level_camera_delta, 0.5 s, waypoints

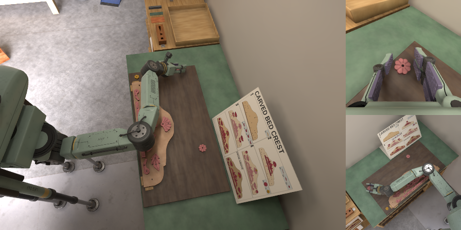R 66 960 785, 63 56 54, 74 -21 -64, 45. Base. Camera 1004, 3 90 44, 100 -3 0

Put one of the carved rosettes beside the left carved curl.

R500507500500500500500 B500500500
